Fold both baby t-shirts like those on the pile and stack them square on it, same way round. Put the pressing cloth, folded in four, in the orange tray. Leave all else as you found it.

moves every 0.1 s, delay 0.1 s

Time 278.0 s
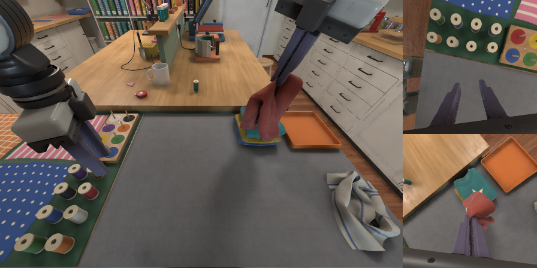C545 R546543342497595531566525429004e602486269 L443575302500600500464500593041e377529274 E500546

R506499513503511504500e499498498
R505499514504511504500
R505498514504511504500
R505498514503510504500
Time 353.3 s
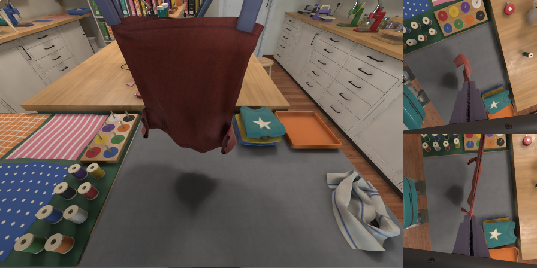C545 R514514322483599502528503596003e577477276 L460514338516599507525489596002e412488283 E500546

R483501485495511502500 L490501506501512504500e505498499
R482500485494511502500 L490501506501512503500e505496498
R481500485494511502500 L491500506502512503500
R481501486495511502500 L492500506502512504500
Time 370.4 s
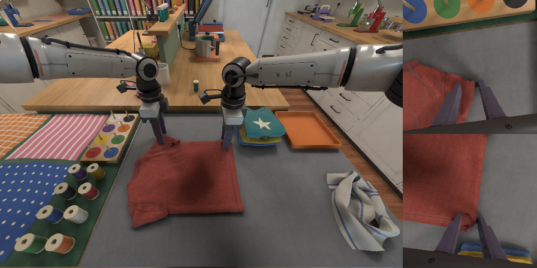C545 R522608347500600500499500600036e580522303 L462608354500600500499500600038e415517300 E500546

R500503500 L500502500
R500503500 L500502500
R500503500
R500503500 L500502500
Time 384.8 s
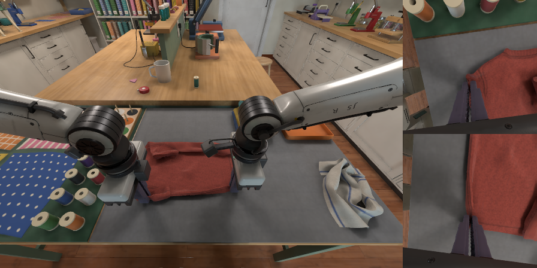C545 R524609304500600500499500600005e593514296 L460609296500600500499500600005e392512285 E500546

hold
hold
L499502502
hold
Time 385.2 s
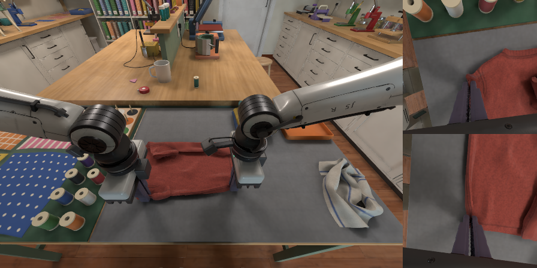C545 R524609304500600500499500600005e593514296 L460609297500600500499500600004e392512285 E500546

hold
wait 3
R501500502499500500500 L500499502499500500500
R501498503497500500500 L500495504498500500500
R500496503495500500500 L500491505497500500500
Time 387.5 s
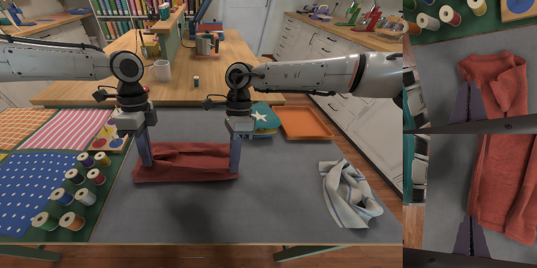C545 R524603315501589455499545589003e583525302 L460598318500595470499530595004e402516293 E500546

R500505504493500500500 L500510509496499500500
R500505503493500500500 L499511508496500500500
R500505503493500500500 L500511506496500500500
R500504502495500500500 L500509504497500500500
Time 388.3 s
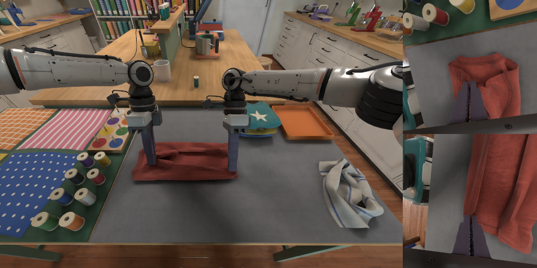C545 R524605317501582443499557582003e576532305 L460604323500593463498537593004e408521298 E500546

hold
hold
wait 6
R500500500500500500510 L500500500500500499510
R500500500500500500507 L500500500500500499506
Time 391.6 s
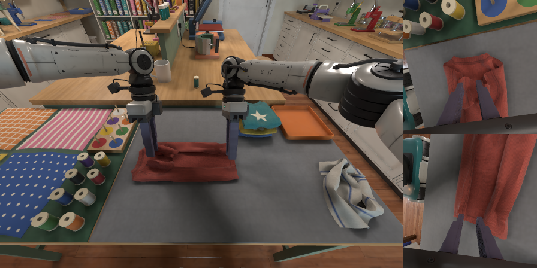C545 R524601327501586448495552585028e571530306 L460598330500594467503533594028e410519298 E500546

R501489502509496502500e513481496 L501488503505504499500
R501488501508496502500 L502487503505504499500
R502487501508497502500 L502487503505504498500e496489495
R502487501509496502500 L502487502505504498500
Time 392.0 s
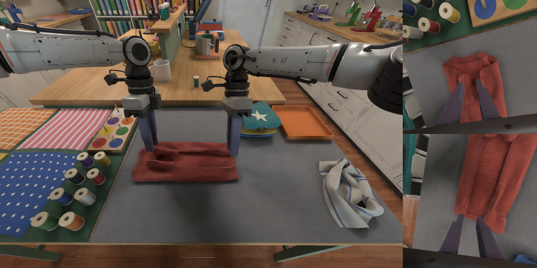C545 R525596328501592460489540591028e577522303 L461593331500597474509526596028e408515296 E500546

R503486501509496502500 L502485501505504499500
R504485500508496502500 L503485501505504499500
R504487500506497502500 L503488501504503499500
R503490500504498501500 L503491501503503499500
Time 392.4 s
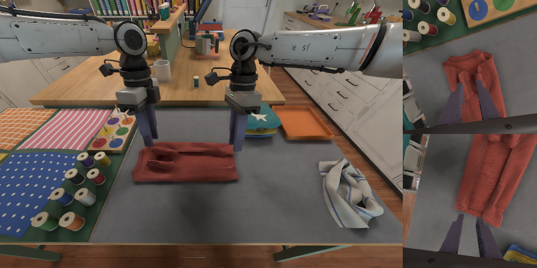C545 R526590328500596472482528594028e584516300 L462587331500598481515518597028e406511294 E500546

R501494500502499501500 L502495501
R500498500 L500498500
R500500500500500500500
hold
R500501499 L501500500
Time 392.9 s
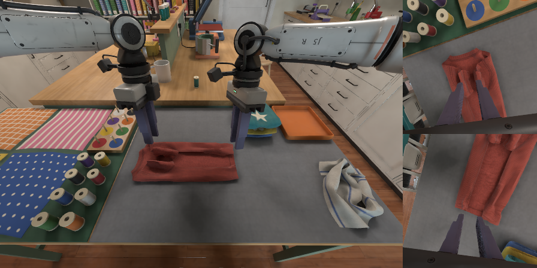C545 R526588328500597474481526595028e585515299 L462585331500598483517517597028e406511293 E500546

R501501498501498500500 L503501501500502500500
R502500497502495500500 L506501503500505500500
R502500495503492500500 L509500505501507499500
R502500494503491501503 L511500506501509498503
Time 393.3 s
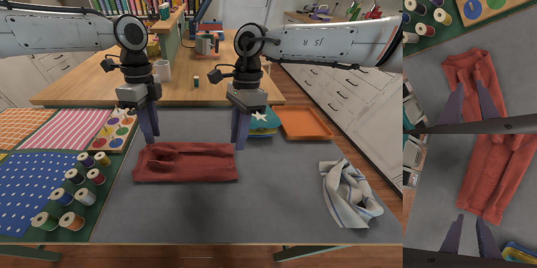C545 R527588327501597476477524594028e587515298 L464586332500599483521517596028e408511295 E500546

R502500493504489501500 L514500506501511498500
R502501492505487501500 L517500507501513498500e515500506
R503502492505487501500 L518501507501514498500e517500507
R502501492505487501504 L518501507501514498500
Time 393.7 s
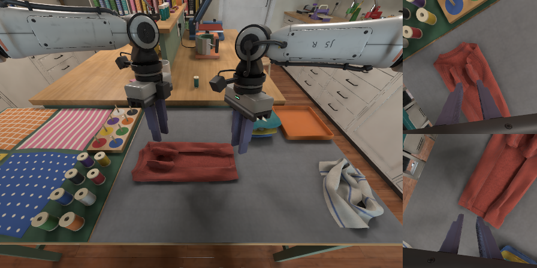C545 R528589324503598483460517590031e590514297 L470586335500599484539515591031e415512298 E500546

R501501493505486500500 L518501507501513498500
R501502493505486500500 L519500506502513498500
R501502494505487501500 L520501506502514498500
R501502494505487501500 L520501506501514498503
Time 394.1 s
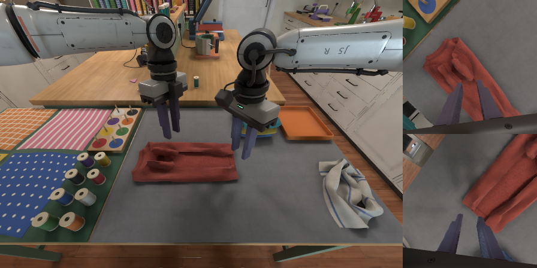C545 R528590320505600492442510581032e593513295 L479586338499599486557512581031e422514301 E500546

R501502495505487501500e506496495 L520501505501513498500
R500502495505487501503 L521501505502513498504
R500502495505486501500 L522501504502513498500e519501503
R500502496505486501500 L522501504501513498500e520502503
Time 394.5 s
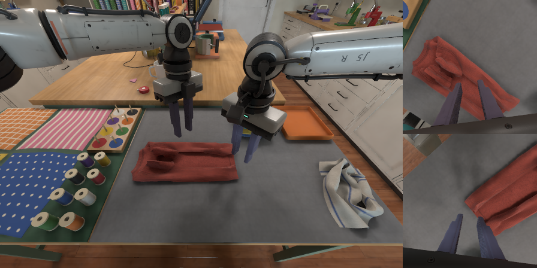C545 R529590318505600501426503568034e596512293 L488586340499599488573509568035e430515303 E500546

R500502496505487501500 L521501504501514498500e519503503
R499503497505487501500 L521502504501514498500e519503502
R498503497505487500500 L522503503502513498500
R499503497505487500500 L523504502502513498500
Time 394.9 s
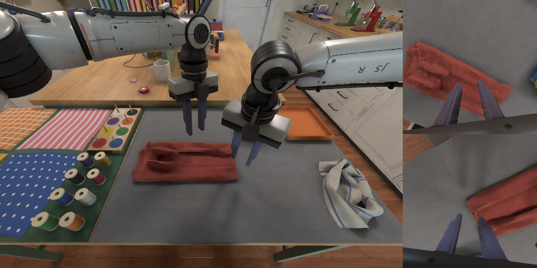C545 R528591317502599510414497551035e599512292 L497587342499599489586506551035e439517304 E500546

R498503498504486500500 L524506502501514498500
R499505498502486499500 L524508502501514499500
R499507498502486498500 L525511502502513499500
R498508498502486498500 L525512501502513499500
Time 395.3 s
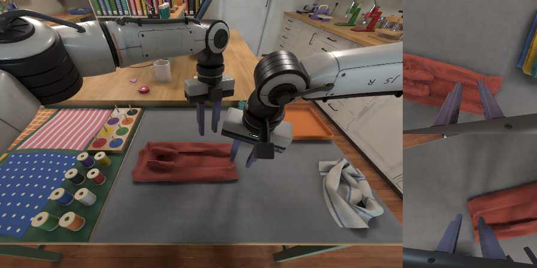C545 R528593316501599515405496532035e600513291 L508590343499600491595504532035e449521304 E500546

R497509497501486498500 L526513500502514499500
R498509498501486497500 L526514500502513498500
R498509499501487498500 L523513500502512498500e521507497
R498508500501490498500 L520511500501510499500
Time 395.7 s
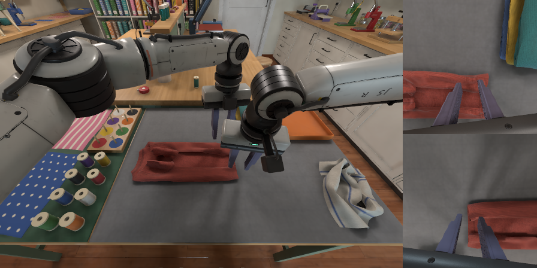C545 R527597315501598518401499510035e599515292 L519596343500600493599501512035e460525303 E500546

R499506500501492499500 L517509500501508499500
R498505500501494499500 L512507500501506499500
L506503500
R499500500500499500500
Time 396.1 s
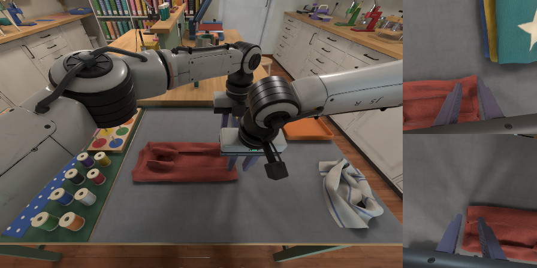C545 R526600315501598519400501499035e598516293 L525600343500600495600500501035e465528301 E500546

hold
hold
R501505500 L501505500
R501511500e499502501 L502511499
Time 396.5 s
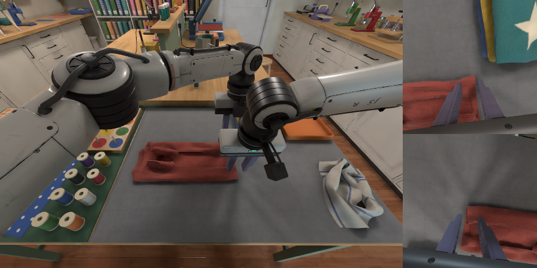C545 R526600315500598519400500499035e599517293 L526600343500600495600500501035e465528301 E500546

R501513500 L502513499
R501512500 L502512499
R501512500 L502512499
R501512500 L502512499
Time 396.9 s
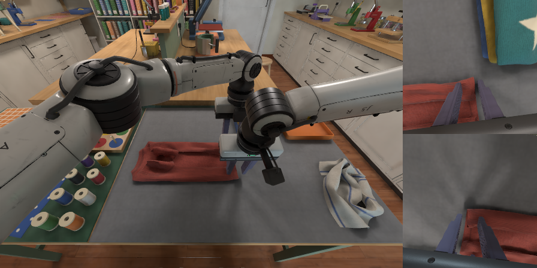C545 R526605315500598519400500499035e598518294 L527605342500600495600500501035e466531302 E500546

L501508500
R500502500
hold
hold
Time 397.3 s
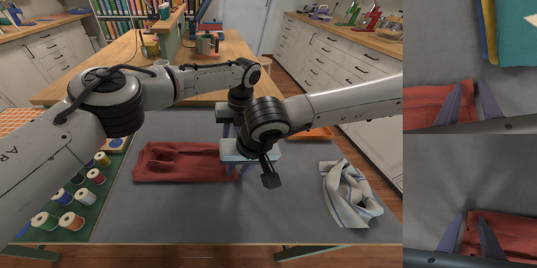C545 R527608315500598519400500499035e598519294 L527608342500600495600500501035e467533301 E500546

hold
R500501500 L500501500
R500502501 L500502500
R500503501
R500503501 L500502500
R500503501 L500503500
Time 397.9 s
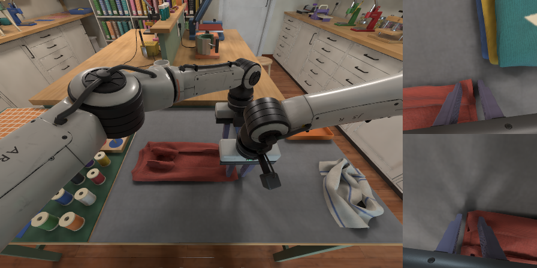C545 R527608315500598519400500499035e598520295 L527608342500600495600500501035e466533301 E500546

R500504501501501500500 L500503500
L500504499
R500503501500500500500
hold
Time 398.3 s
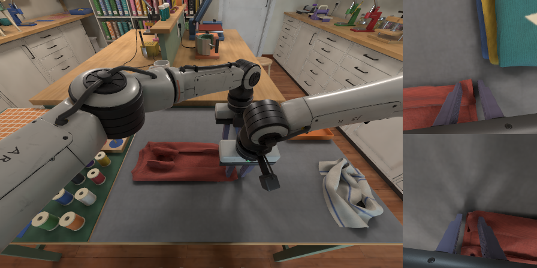C545 R526609315500598520400500499035e598520295 L527609342500600495600500501034e466533302 E500546

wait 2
R500503501500501500496 L500503500500500500496
L499503500
R498502500500500500492 L498504500499500500492
L497504500
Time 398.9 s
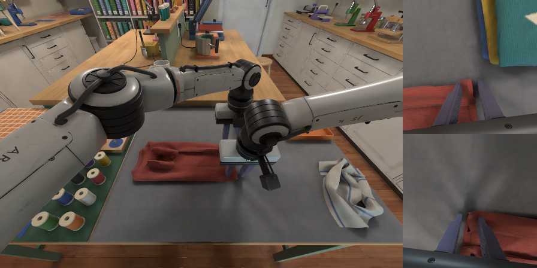C545 R526609315499598520400499499035e598520295 L526609342499600495600501501027e466533302 E500546

R497503501500500499488 L499503499500500499495
R499503501 L498503500
R499503500500500500494 L499503500500500499494
R498503501 L498503499
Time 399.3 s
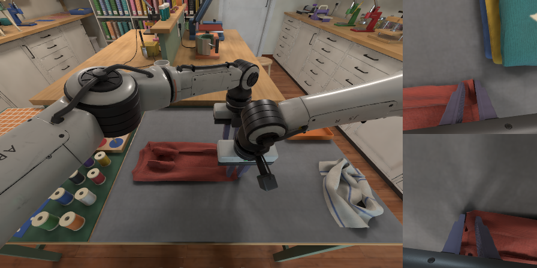C545 R525609315499598520400499499017e597520296 L525609342500600495600500501017e465533302 E500546

R498503500499501499497 L499503499500500500496
R498503500 L498503500
R498503500500500500493 L498503500499500500493
R496504500500500500493 L496502500499500500493
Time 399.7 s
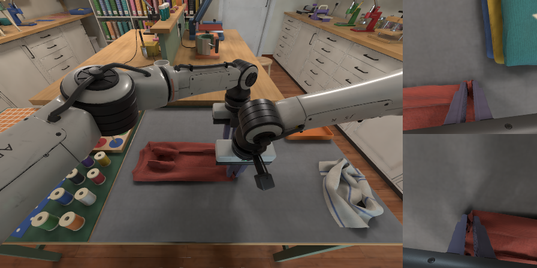C545 R524609315500598520400500499005e596520296 L524608342500600495600500501004e464533303 E500546

R496504500 L496503499
L496503500
R498503500
hold
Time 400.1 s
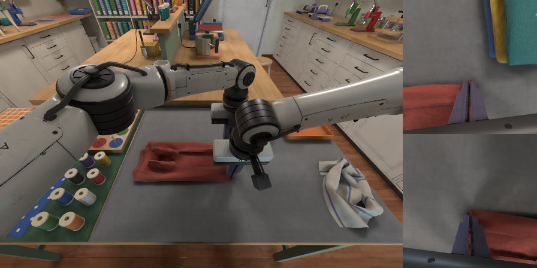C545 R523609316500598520400501499005e594520297 L523608342500600495600500501004e462532303 E500546

hold
L498502500
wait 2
R497499499 L497498500500500500500
R496494499500500501500 L495493500
R495490500500500501500 L494489501500500499500
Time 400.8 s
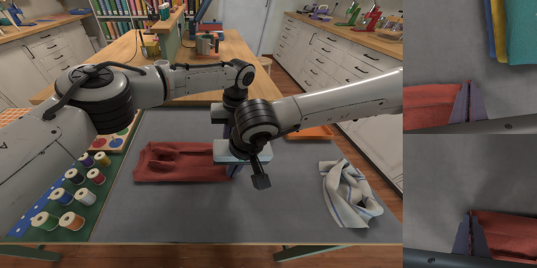C545 R522608315500598520400500499004e594520297 L523608342500600495600500501004e460531303 E500546

R494486500500500501500 L494486500
R491483500500499501500 L491484500500500499500
R489482500500499502500 L489482500500500498500
R486481500 L486481500
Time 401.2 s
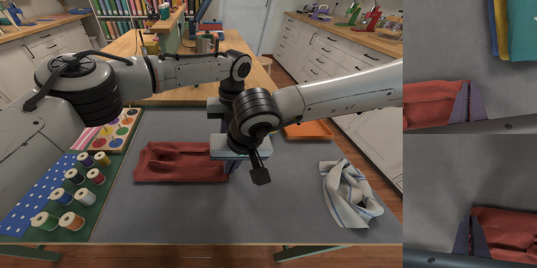C545 R519601315498598520400499499004e593517296 L519601342502600495600498501004e454527304 E500546

R484481499499500501500 L484481499500500499500
R482482499499500501500 L482482500500500498500e478486501
R480483500500500502500 L480484500
R479485500500500502500 L479485500499500499500
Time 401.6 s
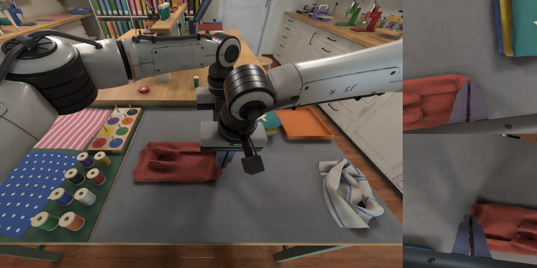C545 R512593315496598519400496499004e588513298 L512593342505600496600495501004e444522305 E500546

R478486500500500502500 L478486500499500498500
R477488500 L476487500
R475489499500500502500e480492503 L475489500500500498500
R475490499 L475491500
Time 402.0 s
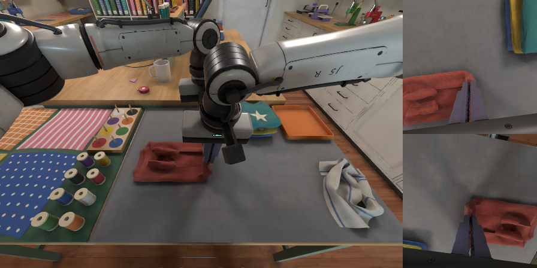C545 R502587315494598519400494499004e579510299 L502587342507600495600493501004e432520304 E500546

R474491499500500502500 L474492500500500499500
R474494500500499502500 L474494500500500499500e474495494
R474496500500499502500 L473496500500500498500e474497494
R473498499500500502500 L473498500499500498500e473499492
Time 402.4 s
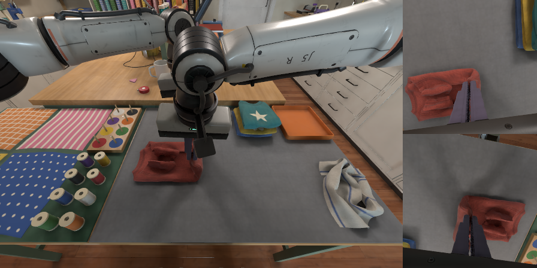C545 R491584315491598519400492498004e570509301 L491584342510599496600490501004e420518302 E500546

R473499499500500502500 L474499499499499498500
R473501499 L474501500
R474502499500500502500 L474503500500500499500
R475504500 L474505500500500498500
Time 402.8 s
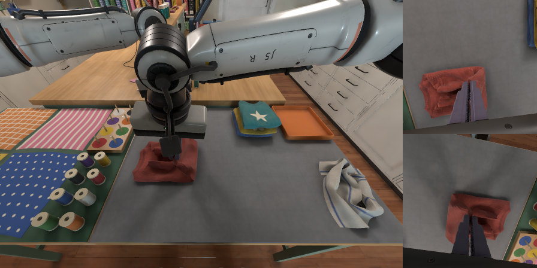C545 R479584314489598519401490498004e559510302 L479584342512599495599488502004e410519298 E500546

R476506500500500502500 L475506500
R476508500 L476508500500500499500
R477510500500499502500 L477510500500500499500
R478511499500499502500 L479512500500500498500e483505491
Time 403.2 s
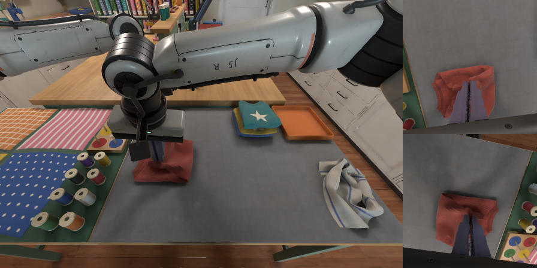C545 R468587314487597518401487498004e550513302 L468587342515599495599485502004e401523294 E500546

R480512499500500502500 L480513500
R482514499500500502500 L482513500500500498500
R483516500501500502500 L483516499
R485516500501500502500 L485516500500500499500
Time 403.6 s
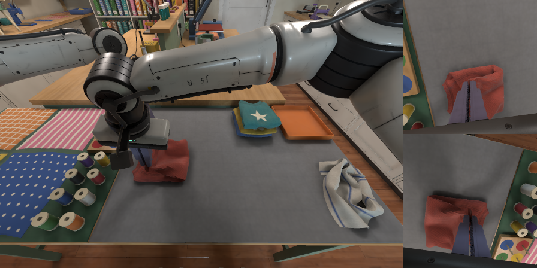C545 R459592314485597518401485497004e543517302 L459593342518598495598482502004e394526291 E500546

R488516499500500502500 L487516500500500499500
R491515500 L490515500500500499500
R492514500500500501500 L493514500500500499500
R494511500 L495512500500500499500
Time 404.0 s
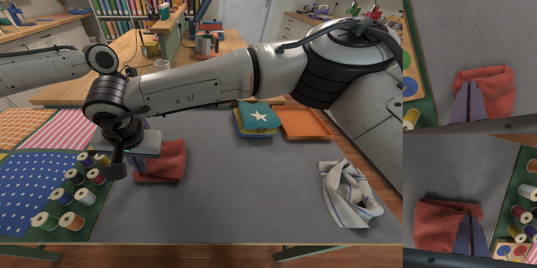C545 R454600314483597518401483497004e539521302 L454599341519598495598481502004e391530289 E500546

R497509500500499501500 L496510500500500499500
R498506499
hold
hold
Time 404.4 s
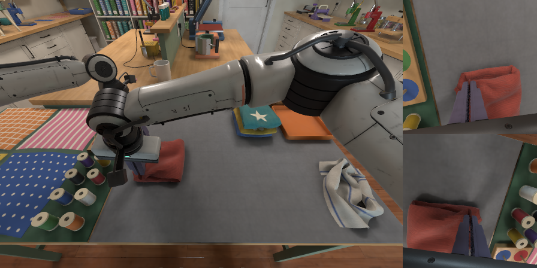C545 R453603313482597518402482497004e539523302 L453603341521598495598479502004e390531288 E500546

hold
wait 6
R501500500500501500505 L501501500500500500506
R501500500500501500514 L501501500500500500515
R501500500 L501500500
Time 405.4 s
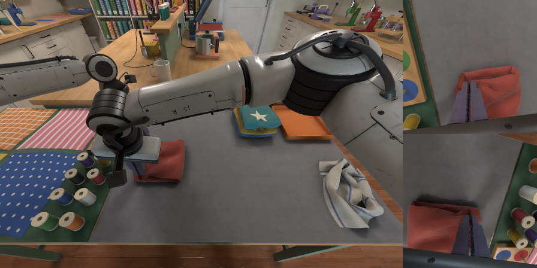C545 R453603313482597519402482497008e539522302 L453603341520598495598480502004e390531288 E500546

R501500500500500500520 L501500500500500500524
L501500500
R501500501 L501500500
hold
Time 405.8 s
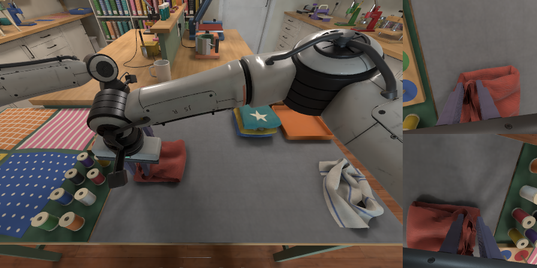C545 R453603313482597519402482497028e539522302 L454603341520598495598480502028e390531288 E500546

R501500500
hold
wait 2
R492499500500500501500 L493499500
R484497500500499502500 L486498500e492495492
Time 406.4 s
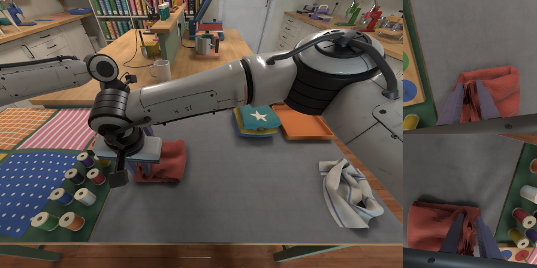C545 R452602314481596519402482497028e538522302 L453603341520598495598480502028e390531288 E500546

R480494499500499503500e489498496 L482495500
R482489500500500504500e492496497 L482491500
R488482500500500504500 L487485500
R494477499 L493481500
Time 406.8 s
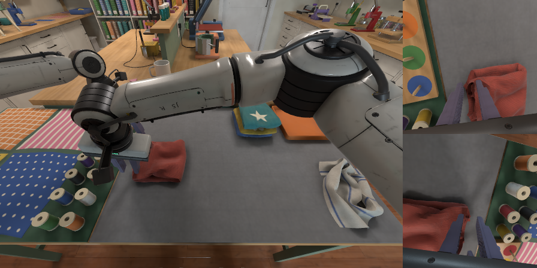C545 R445598313477595518403477497028e535522301 L446599341521598495598479502028e387529285 E500546

R501477500 L497479500500500502500
R505480499500500499500 L500480500500500504500
R511483498500500498500 L505482501500500505500
R516484497500500498500 L509484502500500506500
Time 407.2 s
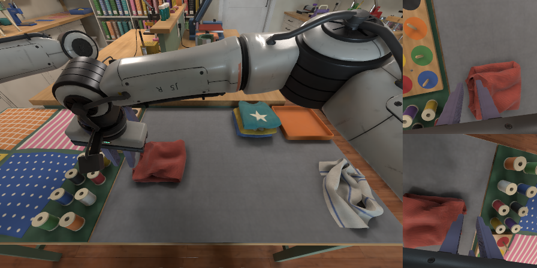C545 R447589313477596519403478497028e537517300 L446590342516599495599484502028e388525286 E500546

R521486496500500498500 L514485502500500507500
R526488495500500498500 L518486503500500507500
R531490494500500498500 L522488504500500506500
R533492494499500498500 L525490504500500506500
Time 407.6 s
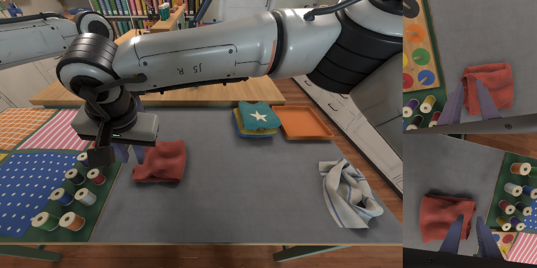C545 R458583311480596519402480497028e547512301 L453584343506600495600494502028e397520292 E500546

R530495494499500498500 L524492503500501505500
R524498495500500498500 L519495503500501504500
R513499497 L510498502
hold
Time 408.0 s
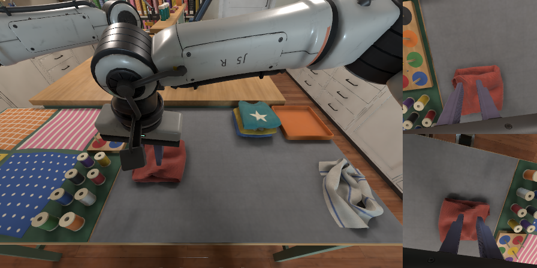C545 R469582309482596519402482496028e555510302 L461582344500600495600500501028e406518296 E500546

hold
hold
B500500499
B502500490
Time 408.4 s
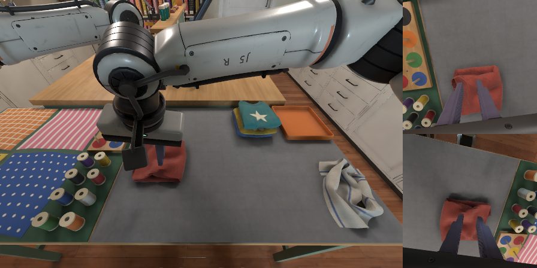C545 R469582309482597519402482497028e555510302 L461582344500600495600500501028e406518296 E500546

B505500473
R501501501 B508500456
R502501501 L502501500 B510499445
B511499442
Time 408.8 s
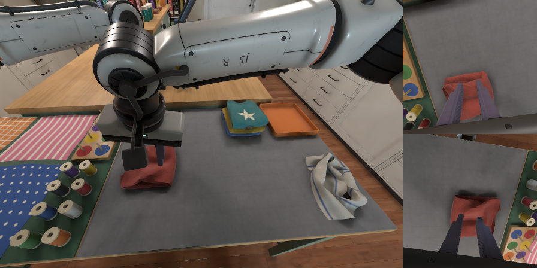C545 R469582309482597519402483497028e556510302 L461582344500600495600500501028e406518296 E500546

R501500500500501500500 L501500500 B510500447
B507500460
B503500478
R499499499 L499499499
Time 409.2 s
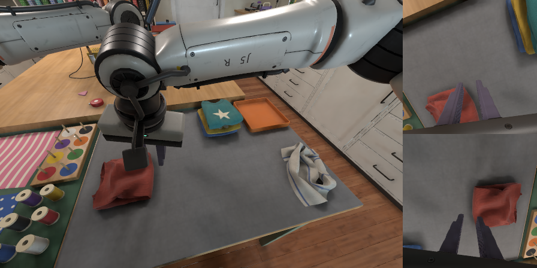C545 R469582309482597519402482497028e556510301 L461582344500600495600500501028e406518296 E500546

L498499499
L498500500
hold
hold
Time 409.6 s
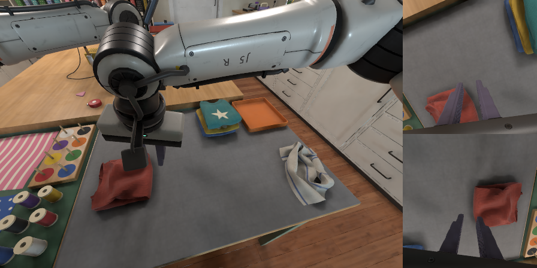C545 R469582309482597519402483497028e555510302 L461582344500600495600500501028e406518296 E500546

hold
R500500499500502500500
R500500499499503501500 L500501499
R500500498499504501500
R500500498499506501500 L499501499500499500500
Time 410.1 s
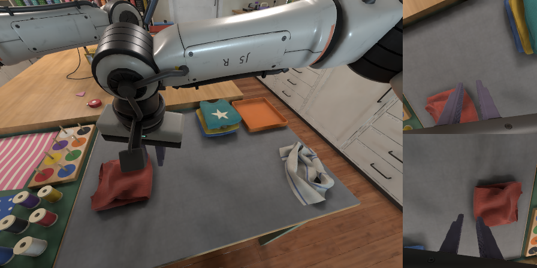C545 R469582308482597519402482501028e556510302 L461582344500600495600500501028e406518296 E500546

R499501497499507501500 L499501499
R499501497499507502503 L499502498500499501500
R500500497499507502500 L499502498
R500500497498508502500 L499501498
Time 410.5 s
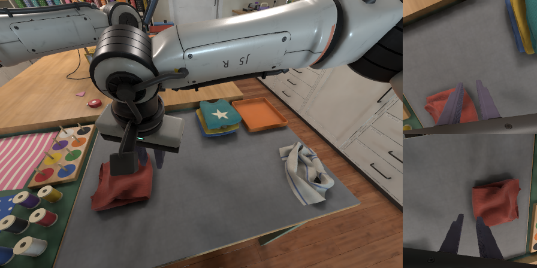C545 R469582307482596519403480511030e555509301 L461583343500600495600501502028e405518296 E500546

R499501496498510502500 L499501498500499500500
R499501496498511502500 L499502498
R500501495498511503500 L499503498499499501500
R500501495498511503500 L499503498499499501503
